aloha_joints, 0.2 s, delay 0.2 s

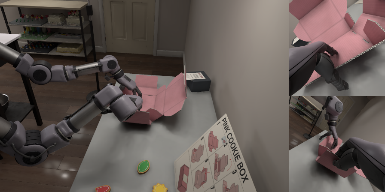R joints 24 2 96 46 -82 -46, 593 -137 903, 19 28 -94, 53 78 34, 0, tips 15 41 124, 21 53 125, 5 54 125, -12 42 56, -28 39 51. L joints 43 -14 53 9 -68 -26, 666 66 820, -9 -5 -99, -83 56 5, 96, tips 16 12 121, 25 -99 127, 5 -107 124, -16 -106 122, -40 -102 103. Torso joints 518. Base. Camera 304 -843 1506, 37 74 -56, 90 -44 2
[0.742, -0.244, 0.923, 0.162, -1.180, -0.461, 1.00, 0.016, 0.012, 0.121, 0.025, -0.099, 0.127, 0.005, -0.107, 0.124, -0.016, -0.106, 0.122, -0.040, -0.102, 0.103, 0.422, 0.036, 1.679, 0.804, -1.439, -0.800, 0.00, 0.015, 0.041, 0.124, 0.021, 0.053, 0.125, 0.005, 0.054, 0.125, -0.012, 0.042, 0.056, -0.028, 0.039, 0.051, 0.518, 0.000, 0.000, 0.000]

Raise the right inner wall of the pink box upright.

[0.751, -0.244, 0.892, 0.154, -1.190, -0.451, 1.00, 0.015, 0.012, 0.121, 0.025, -0.100, 0.126, 0.005, -0.103, 0.126, -0.016, -0.106, 0.122, -0.040, -0.103, 0.103, 0.583, -0.136, 1.540, 0.535, -1.555, -0.774, 0.00, 0.018, 0.056, 0.118, 0.020, 0.043, 0.121, 0.005, 0.047, 0.121, -0.012, 0.042, 0.056, -0.027, 0.040, 0.051, 0.517, 0.000, 0.000, 0.000]
